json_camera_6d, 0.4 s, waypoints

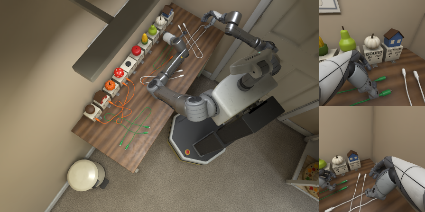R 316 -580 1594, -58 35 74, -23 -94 27, 40, tips 14 23 134, 25 79 135, 6 79 135, -11 80 131. L 88 -516 1696, 23 -20 95, 86 50 -10, 24, tips 15 -23 122, 17 -78 123, 7 -47 80, -11 -43 71. Base. Camera 1513, 6 -29 -96
{"right": {"position": [0.316, -0.580, 1.594], "rotation": [-0.783, 0.014, -0.622, -0.231, -0.935, 0.268], "gripper": 0.040, "thumb": [0.014, 0.023, 0.134], "index": [0.025, 0.079, 0.135], "middle": [0.006, 0.079, 0.135], "ring": [-0.011, 0.080, 0.131]}, "left": {"position": [0.088, -0.516, 1.696], "rotation": [0.458, -0.842, -0.285, 0.860, 0.501, -0.099], "gripper": 0.024, "thumb": [0.015, -0.023, 0.122], "index": [0.017, -0.078, 0.123], "middle": [0.007, -0.047, 0.080], "ring": [-0.011, -0.043, 0.071]}, "base": [0.000, 0.000, 0.000]}

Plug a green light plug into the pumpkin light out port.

{"right": {"position": [0.316, -0.580, 1.594], "rotation": [-0.783, 0.015, -0.622, -0.231, -0.935, 0.268], "gripper": 0.039, "thumb": [0.014, 0.023, 0.134], "index": [0.025, 0.079, 0.135], "middle": [0.006, 0.079, 0.135], "ring": [-0.011, 0.080, 0.131]}, "left": {"position": [0.087, -0.516, 1.708], "rotation": [0.456, -0.842, -0.288, 0.860, 0.500, -0.098], "gripper": 0.025, "thumb": [0.015, -0.022, 0.122], "index": [0.017, -0.078, 0.123], "middle": [0.007, -0.047, 0.080], "ring": [-0.011, -0.043, 0.071]}, "base": [0.000, 0.000, 0.000]}
